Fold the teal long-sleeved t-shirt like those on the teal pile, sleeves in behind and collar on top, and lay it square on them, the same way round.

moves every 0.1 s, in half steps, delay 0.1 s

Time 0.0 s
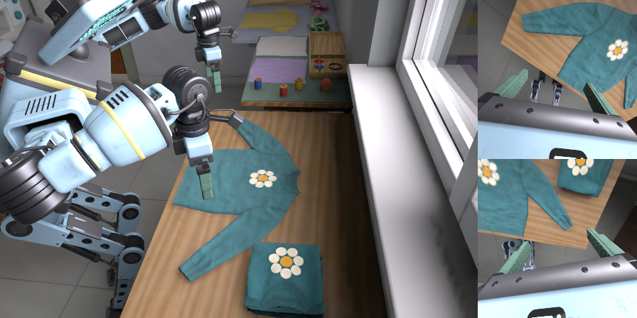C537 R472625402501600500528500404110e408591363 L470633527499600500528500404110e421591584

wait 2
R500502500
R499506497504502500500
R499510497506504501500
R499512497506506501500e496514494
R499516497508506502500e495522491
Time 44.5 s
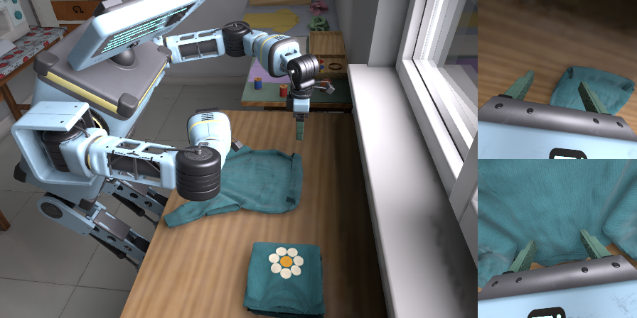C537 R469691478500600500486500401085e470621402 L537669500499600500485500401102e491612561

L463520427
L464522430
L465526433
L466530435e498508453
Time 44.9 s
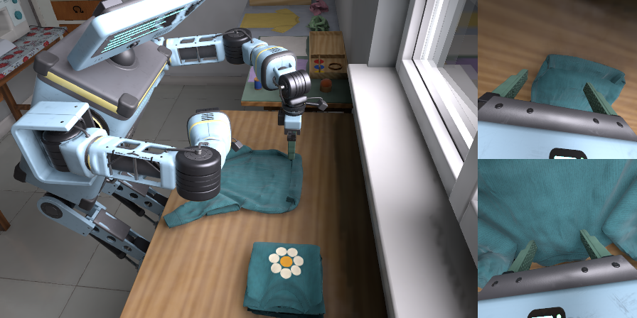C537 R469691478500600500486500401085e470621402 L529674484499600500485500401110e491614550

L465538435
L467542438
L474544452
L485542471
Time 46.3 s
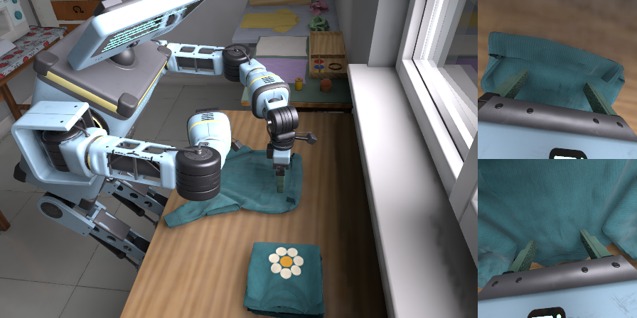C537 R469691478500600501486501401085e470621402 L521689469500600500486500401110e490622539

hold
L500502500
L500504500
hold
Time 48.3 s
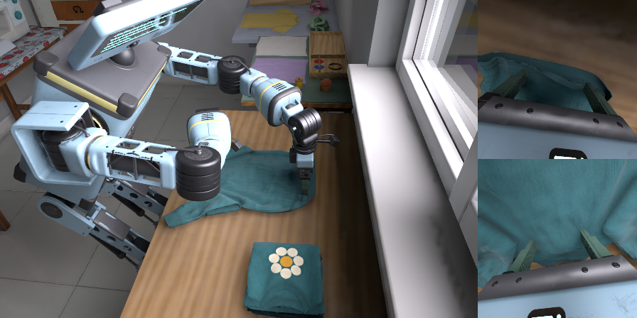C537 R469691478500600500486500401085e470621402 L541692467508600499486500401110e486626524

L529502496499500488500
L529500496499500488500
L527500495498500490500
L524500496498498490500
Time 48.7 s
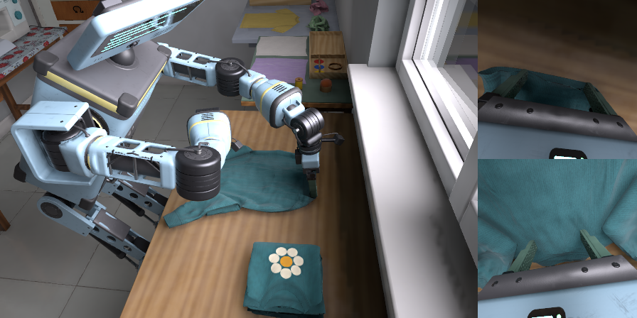C537 R469691478500600500486500401085e470621402 L547692466515599497486500401110e485626521

L523500498
L519500498500500496500
L512500497500502496500
L508500497500502496500
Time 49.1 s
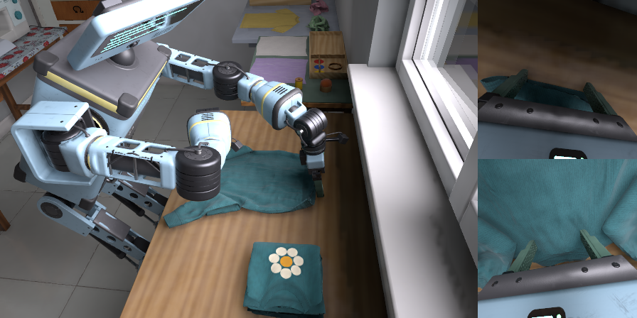C537 R469691478500600501486501401085e470621402 L551692465520598497486500401110e483627517

L504500500499500497500
hold
hold
hold
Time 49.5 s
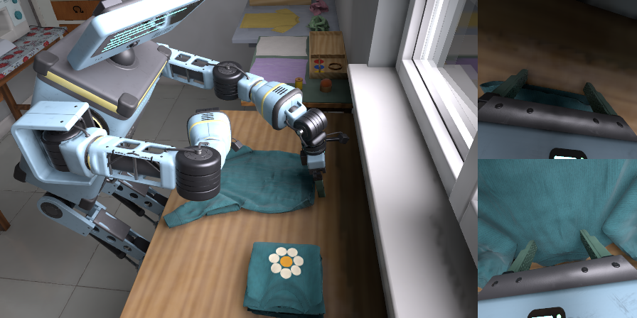C537 R469691478500600500486500401085e470621402 L552692465521598497486500401110e483627517

Re499514497
Re496534494
Re493552492
Re491558496
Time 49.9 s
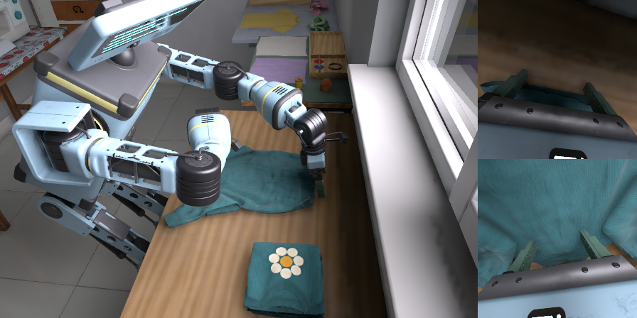C537 R469691478500600500486500401085e469627401 L552692465521598497486500401110e483627517

Re490558498
Re490546498 L500498500500498500492
R500500500 L499494502
R500496500500498500500 L498488504499496502500
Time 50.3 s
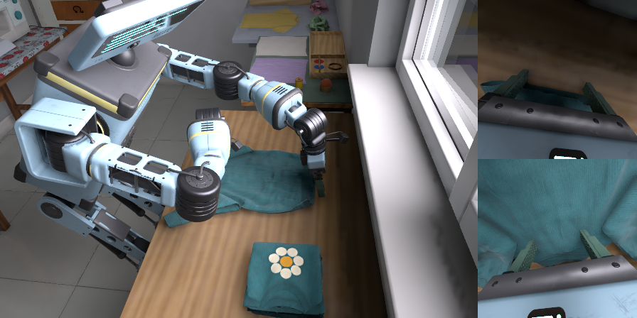C537 R469691477500600500486500401085e468636400 L552691465521598497487500401102e483626518

R500490500500496500500 L498480508498492504492
R500482500500496500500 L498470514498490504500
R502476501498496499500 L495466520498488504492
R502474501498492499500 L493466528497482505500
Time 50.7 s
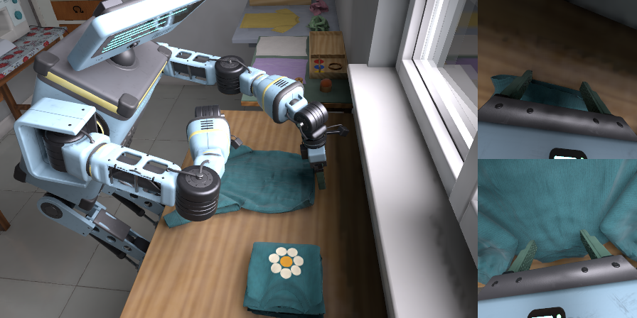C537 R469688478500600500489500401085e468634401 L551685468519598497495498400086e486622523

R501474503500488500500 L492466536495476506492
R498476508500486500500 L494468546491474509500
R497476516500484500500 L496470560489472510497
R495476524501482498500 L496472573489470510500
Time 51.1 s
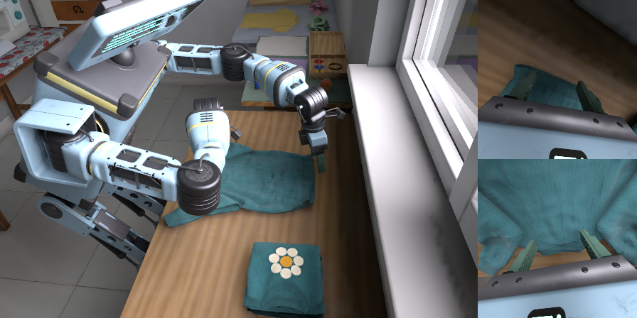C537 R469682479500600500500500400085e469630403 L549678478514599495514493401075e490618538

R493476530501480498500 L498472583488468507500
R491480533501480498500 L498474588488468507500
R492484536501482498500 L498478592489470510500
R491488538501482498500 L498480588489470510500
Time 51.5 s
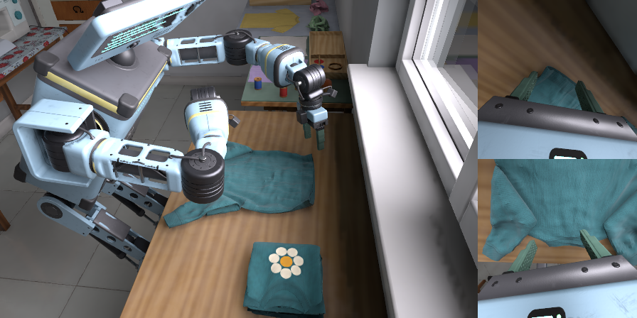C537 R467678487502600501514500401085e472628410 L549672498510599488538485409075e491615560

R490494540501480498500 L496484582489468510500
R490498544502480496500 L494490574489470510500
R490502549502480496500 L492494565490470511500
R488504554503478495500 L491500557491470514500
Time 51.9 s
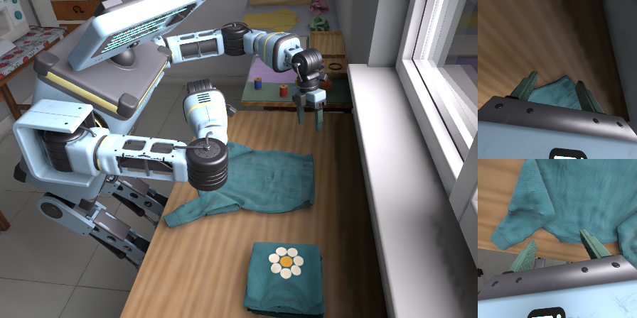C537 R465677496504600502529501404085e473628419 L547670514506598482560482422075e488615577

R485504559503478495500 L488504554491472514500
R485504564503478495500e503494559 L487504551494472513500
R487504565503478495500e500492560 L489506548494474513500
R487506560503478495500e498496556 L488508543493474514500
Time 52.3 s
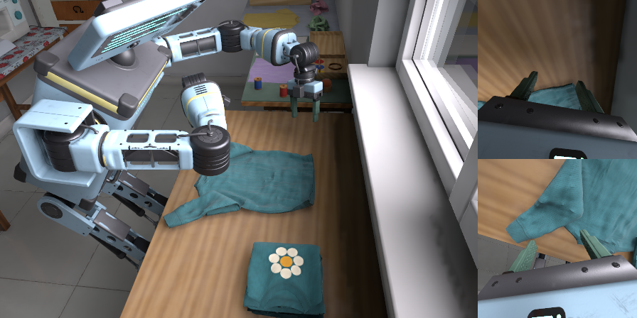C537 R462678510507600504546501411085e474627433 L545671526501597477577485438075e485617587

R489506557503480495500 L489508537493472514500
R490506549503480495500 L493506530494472513500
R492508540503480495500 L495506520494474513500
R495508533502482496500 L495508511495476511500e495500511
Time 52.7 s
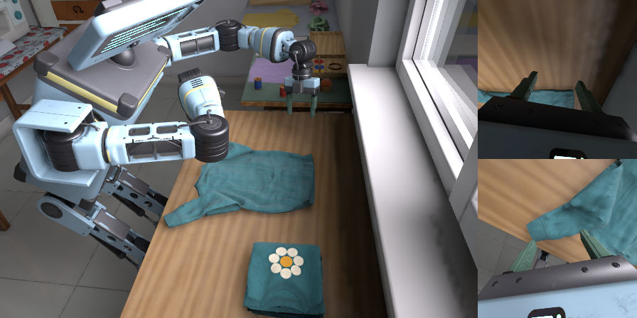C537 R459679521511599507559500419085e473627443 L543672532496596472589491456075e482619592

R495510529503484499500 L496508509496476509500e495498511
R495512524503486499500e494520517 L497506507497478507500
R497514521501488498500 L497508505497480507500
R499514517501488498500 L498508504497480507500
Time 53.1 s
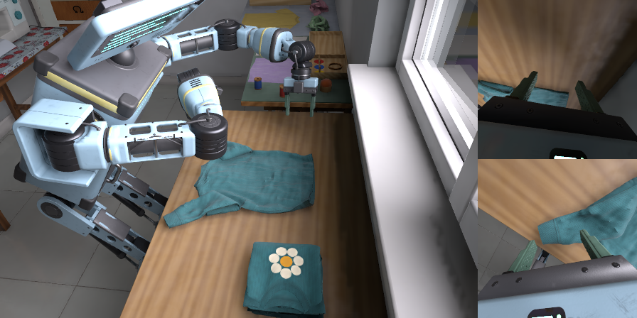C537 R458682527511599509568500426085e471630447 L542674534495595468596495472075e481619594

R498512513503490499500e497516507 L499504502497484505500
R498510508503494499500e496522503 L498502499497488505500
R500506504500496500500 L499502497498492504500
hold
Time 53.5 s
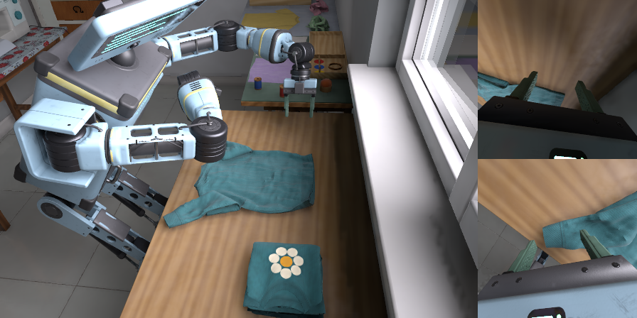C537 R458684529511599511572500430085e471633448 L541675534495594466598499482075e480620595

R500502500 L500502500500498500500
hold
hold
hold
R500504500500500500492
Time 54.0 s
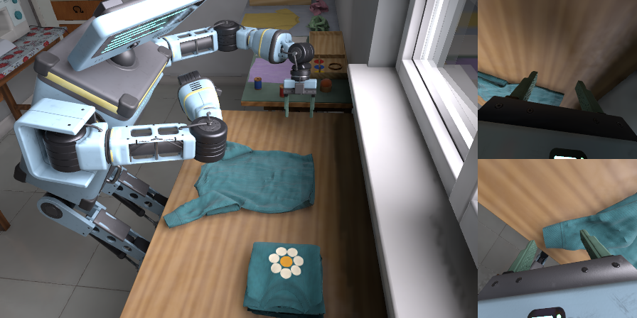C537 R458684529510599511572500430085e471633448 L541675534495594466599499483075e480620595

R500508500
R502510501501500498492
R502510501
R500506500502498501492
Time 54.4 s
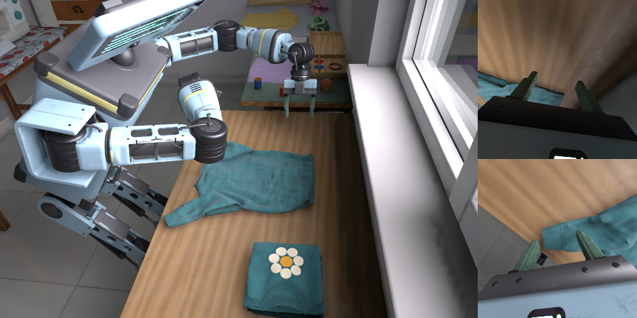C537 R459686529511599511572500430072e471634448 L541675534495594466599499483075e480620595

hold
R500500500500500500492
hold
R500500500500500500492
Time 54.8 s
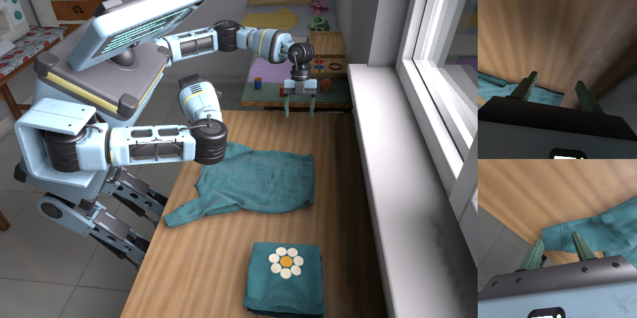C537 R459687529511599511572500431056e471634448 L541675534495594466599499483075e480620595

hold
R500504500500500500492
R500510500
R500512500500502500495
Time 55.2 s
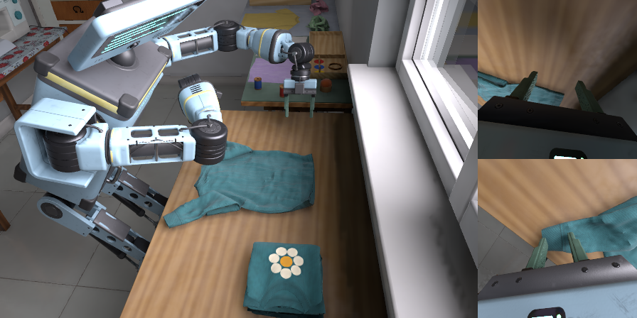C537 R458688529511599512572500431040e471635448 L541675534495594466599499483075e480620595

R500512500
R500510500
R500508500498500499500
R500506500
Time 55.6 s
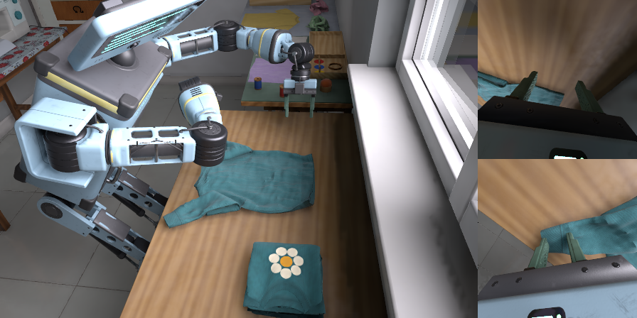C537 R459690529511599511572500430035e470636448 L541675534495594466599499483075e480620595

R500504500
R500504500
R500504500
R500504500
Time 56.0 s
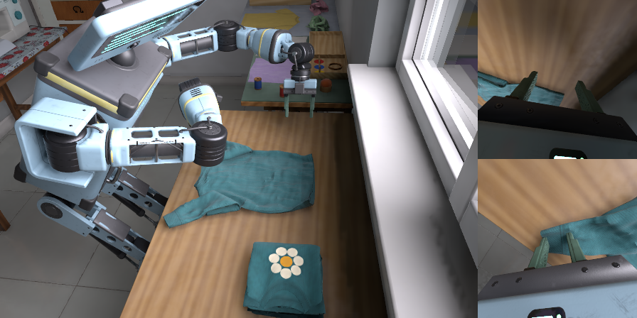C537 R458691529511599511572499430035e470636448 L541675534495594466599499483075e480620595

R500504500
R500506500
hold
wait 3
R503504499500500500492
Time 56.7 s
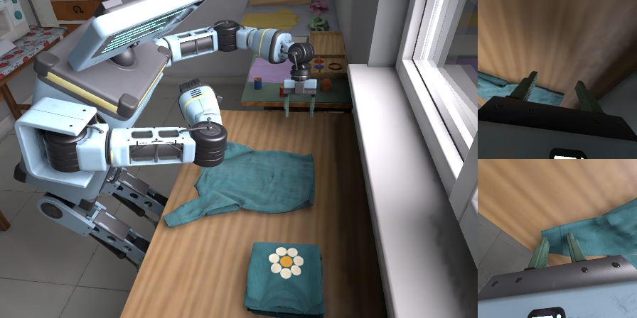C537 R458691529511599511572500430035e470636448 L541675534495594466599499483075e480620595

R504504497
R504504495500500500492
R505504494500500500492
R508506493500500500492
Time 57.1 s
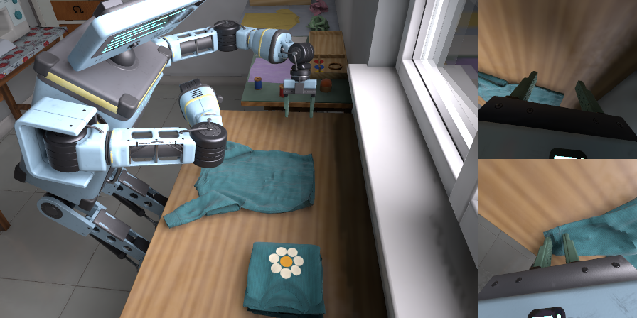C537 R459691528511599511572500430019e470636447 L541675534495594466599499483075e480620595

R508504493500500500492
R507504494498500499494
R507506494498500499495
R505504494500500500497
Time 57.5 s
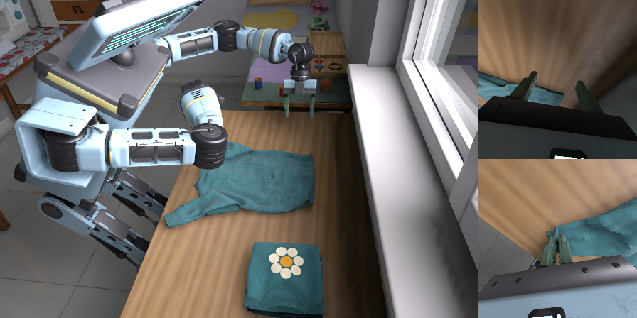C537 R460691527511599511572500430004e471636446 L541675534495594466599499483075e480620595

R504504495500500500497
L500500500
hold
hold
R501506498
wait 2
R501500498500502500500
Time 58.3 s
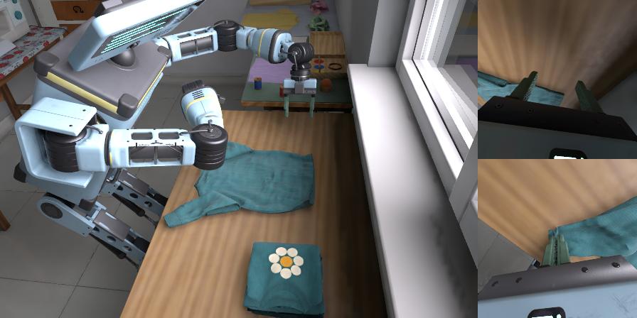C537 R461691527511599511572500430003e471636445 L541675534495594466599499483075e480620595

R504492497501504498500
R506480496503504499500
R507466494504506500500
R512454493507510499500
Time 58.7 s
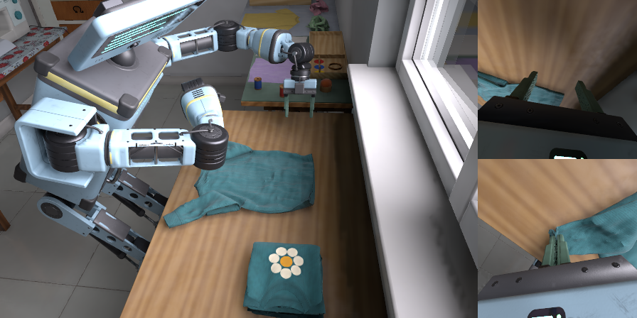C537 R462687526512598513569501428003e471635444 L541675534495594466599499483075e480620595

R517446492509512500500
R519442492511514501500
R522442491511516501500
R527444490510516502500e506474478
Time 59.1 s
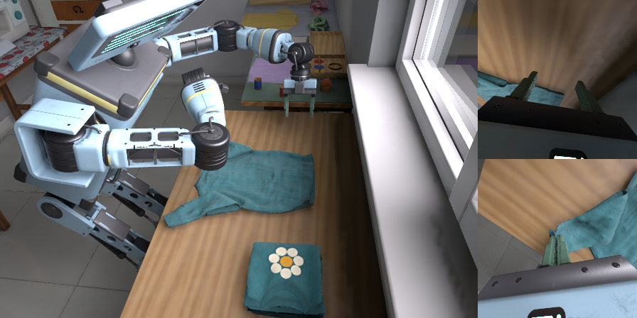C537 R466674524513597519561507421003e473631438 L541675534495594466599499483075e480620595

R531444490510516502500
R534446489512516503500
R536448488512516503500
R536450488510516502500
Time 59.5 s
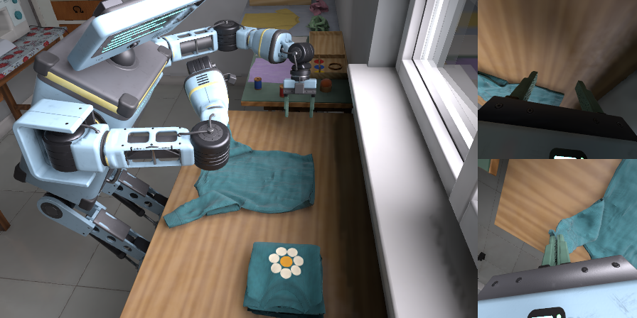C537 R473662522514596526551515415003e474627433 L541675534495594466599499483075e480620595

R539452487510518502500
R540454486511518501500
R542456482511518501500
R543456480510518502500
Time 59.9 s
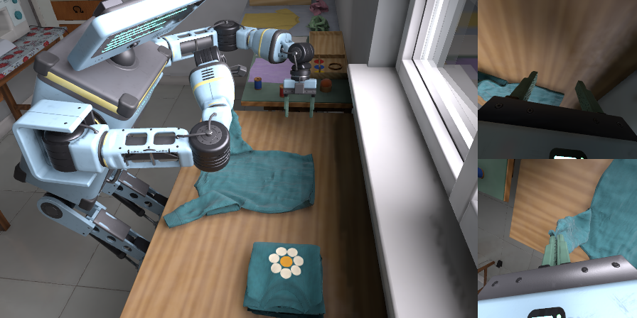C537 R482652518517594531539523411003e474624428 L541675534495594466599499483075e480620595

R545456479510518502500
R548458478510518502500
R549460477511520501500
R548462474511518501500e499484475
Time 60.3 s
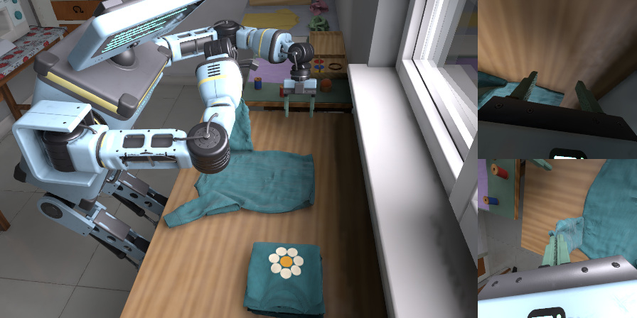C537 R493642513520591536526531408003e474621423 L541675534495594466599499483075e480620595

R546468473508518502500e498484472
R545472470507518503500
R545478466507518503500
R544480463506518505500
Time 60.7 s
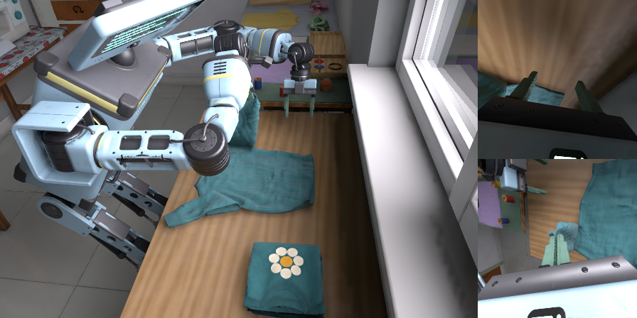C537 R503636507523589539512537408003e474619417 L541675534495594466599499483075e480620595

R543482461506518507500
R542484458506518507500
R540488457504518506500
R534492461502514505500
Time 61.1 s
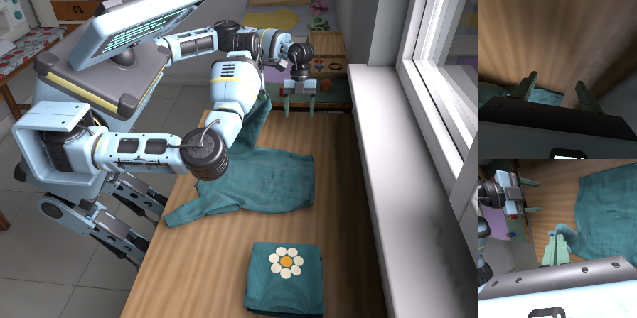C537 R512632497523589539498541409003e473618412 L541675534495594466599499483075e480620595

R528494469502510505500
R517496477503508504500
R511498485
R505500494500502500500
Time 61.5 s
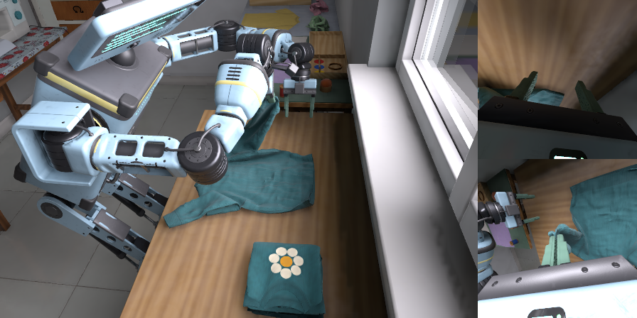C537 R516631492523589539491542410003e472618410 L541675534495594466599499483075e480620595

hold
hold
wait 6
R498500495
R498500486502500501500
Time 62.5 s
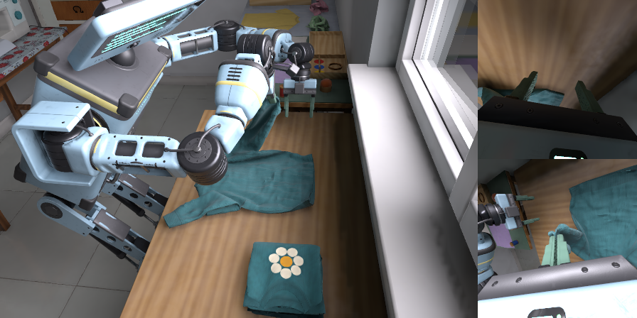C537 R516631491523589539491542410003e472618409 L541675534495594466599499483075e480620595

R499502473503500504500
R499502460503498504500
R496504447505498504500
R494508438506500505500e480516444
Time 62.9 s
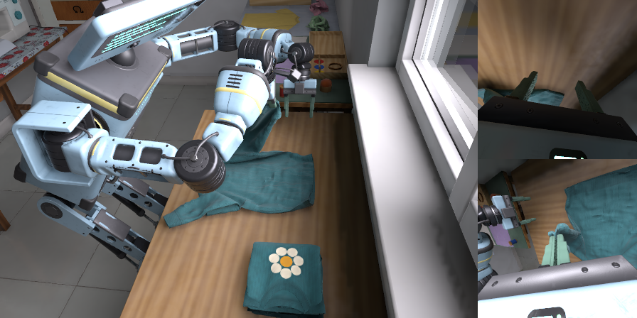C537 R516632483521589541491544411003e470621402 L541675534495594466599499483075e480620595

R493512435506498505500
R495514436505498504500
R494520438506498505500
R492524437506498505500
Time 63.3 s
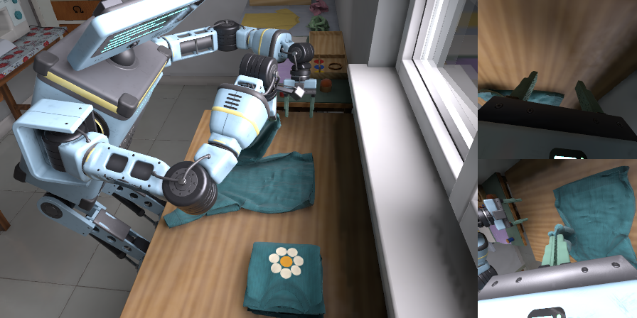C537 R515635469517587546490548413003e465626390 L541675534495594466599499483075e480620595

R494530438506498505500
R493536439508498506500
R493540444508498506500
R492544447506498505500
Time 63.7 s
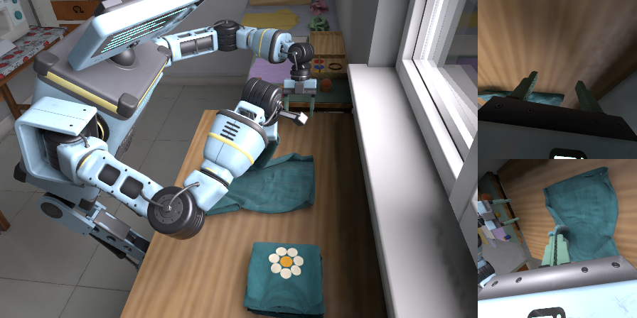C537 R513643455513585551490552415003e457633380 L541675534495594466599499483075e480620595

R493546450505500504500
R494548453505500504500
R495550455505498504500e464522468
R495552460505498503500
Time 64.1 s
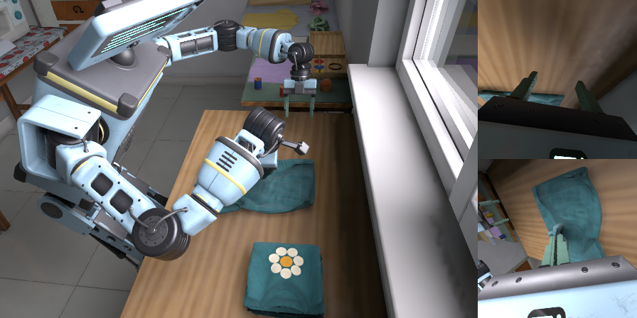C537 R512654445510583554489555417003e450639373 L541675534495594466599499483075e480620595

R496546467505500503500
R498538477
R499526484501500503500
R498516490
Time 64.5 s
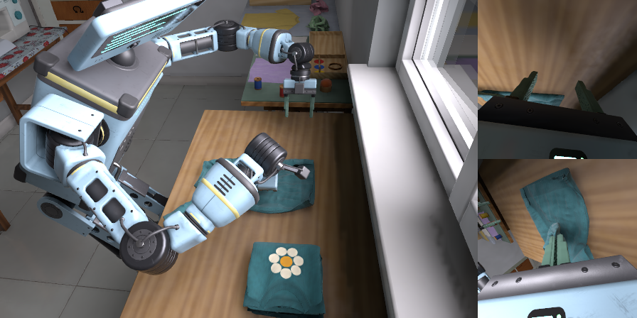C537 R511662439508582557488557419003e445643370 L541675534495594466599499483075e480620595

R500508496
hold
hold
hold
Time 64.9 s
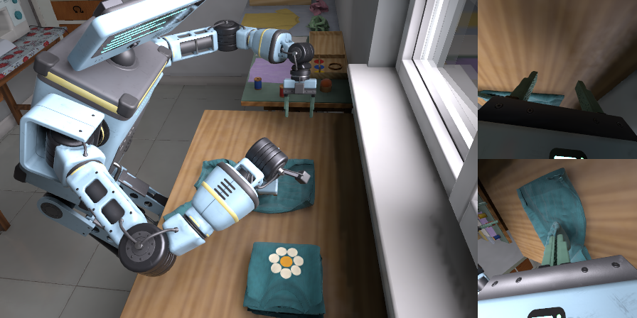C537 R511663438508582556488557419003e445644370 L541675534495594466599499483075e480620595

hold
hold
hold
hold
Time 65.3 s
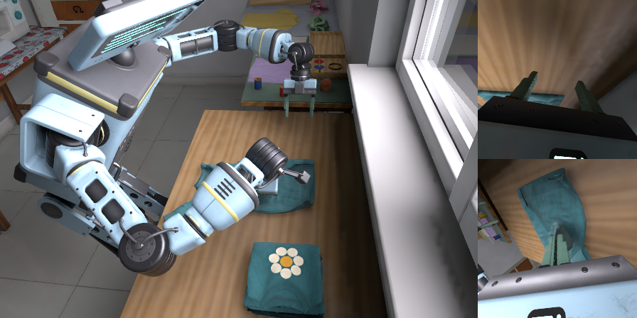C537 R511663438508582556488557419003e445644370 L541675534495594466599499483075e480620595

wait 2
L496498498500504500492
L491496496501506498500
R499498502 L484492492502510496500
L475488488503516495500
R496498503501500498500 L464484483505522494500
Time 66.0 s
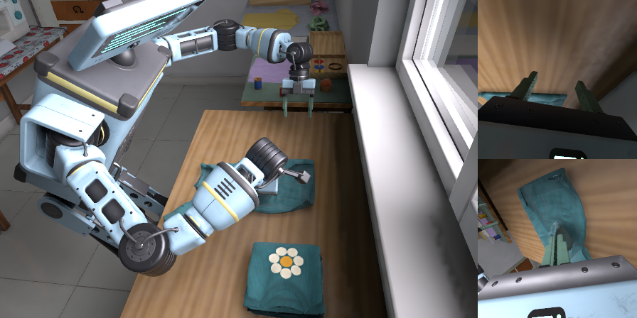C537 R511663439508582556488557419003e445644370 L539674533495594467597497477075e480619596

R496498503 L458482480506526492500
R496498503 L454482476507530490492
R498496504 L453484473507530490500
R498496504 L452486471506530492492
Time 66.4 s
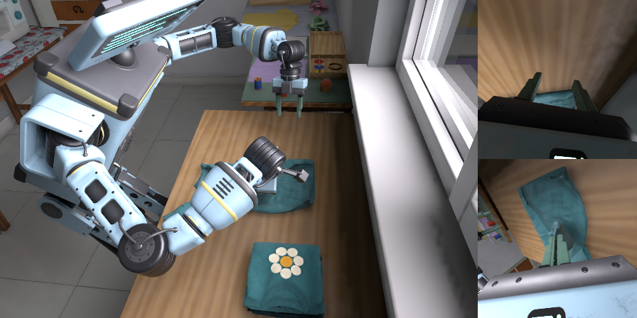C537 R510662439508582557489557419003e444644369 L529670528496596473590492457059e479616598

R496498503 L450490470506530492500e502486496
R496498503 L449492467504530491492e503484495
R496498503 L449494467504530491500
R496498505 L447500466507528494492
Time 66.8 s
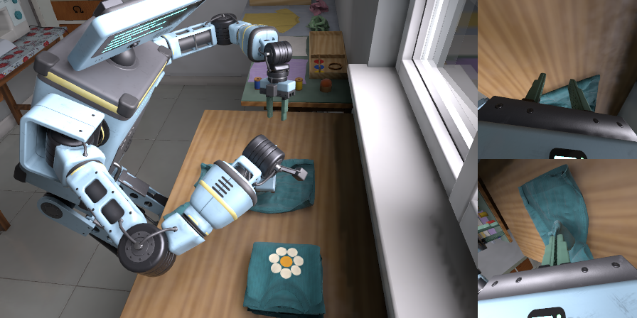C537 R510662440508582557488557419003e444643369 L518667521497597478577488437043e479614597

R496498505 L445502463507528494500
R496498503 L442502459507530494492
R496498503 L439502456508530497500
R496498505 L437504455508530497492
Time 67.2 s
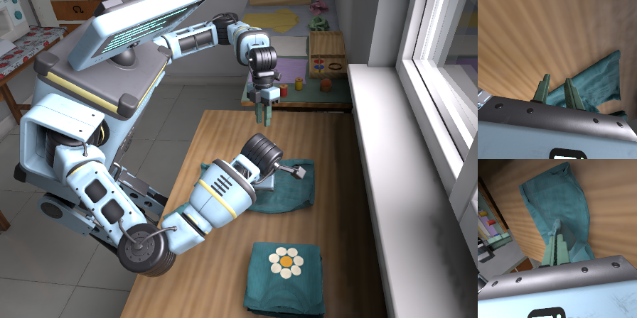C537 R509661441508582557488557419003e444643369 L506668512497599484560489421027e482612592

R496498505 L436506452506530496500
R496498505 L437506450506530496492e520490454
R496498505 L438508449506530496500e521490441
R495498502 L438508449506530496496e520494439
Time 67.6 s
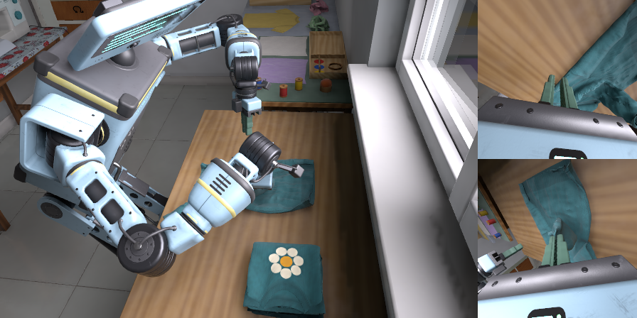C537 R508661442508582557488557419003e444644369 L492669501497599490540492409011e487611581

R495496502 L441508452508528497500e518494433
R496496505 L444508454508528497500e516492434
R496498505 L448510456506530496500
R496500505 L451512459506530496500
